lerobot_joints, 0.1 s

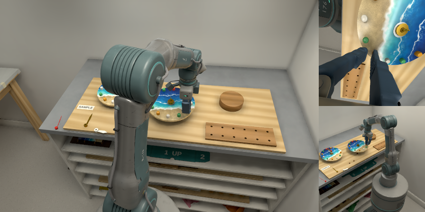R joints 13 12 111 -1 57 77, 478 -109 97, 0 -1 -100, 100 0 0, 13. Torso joints 49. Base. Camera -201 -171 789, 68 19 -71, 21 -98 -5
{"j1.pos": 13.4, "j2.pos": 11.9, "j3.pos": 110.7, "j4.pos": -0.6, "j5.pos": 57.1, "j6.pos": 76.7, "grip.pos": 15, "t1.pos": 49.4, "forward.pos": 0.0, "left.pos": 0.0, "turn_left.pos": 0.0}

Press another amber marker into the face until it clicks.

{"j1.pos": 13.2, "j2.pos": 13.2, "j3.pos": 111.5, "j4.pos": -0.7, "j5.pos": 55.5, "j6.pos": 77.0, "grip.pos": 15, "t1.pos": 49.3, "forward.pos": -0.1, "left.pos": -0.1, "turn_left.pos": 0.0}
